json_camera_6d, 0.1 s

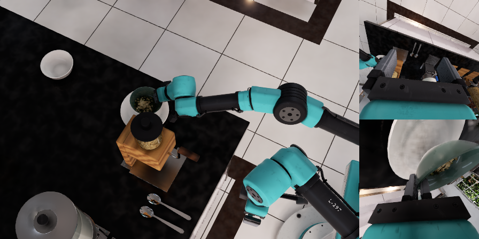R -83 -87 1767, -53 16 83, -82 17 -55, 9. L 201 221 1163, 4 41 91, -32 87 -38, 94. Camera 1648, -4 -41 -91
{"right": {"position": [-0.083, -0.087, 1.767], "rotation": [0.226, 0.973, -0.043, -0.819, 0.165, -0.550], "gripper": 0.009}, "left": {"position": [0.201, 0.221, 1.163], "rotation": [0.946, 0.280, -0.164, -0.323, 0.868, -0.376], "gripper": 0.094}}

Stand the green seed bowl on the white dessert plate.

{"right": {"position": [-0.089, -0.087, 1.777], "rotation": [0.221, 0.974, -0.045, -0.818, 0.160, -0.553], "gripper": 0.001}, "left": {"position": [0.201, 0.221, 1.163], "rotation": [0.946, 0.280, -0.165, -0.323, 0.869, -0.376], "gripper": 0.094}}
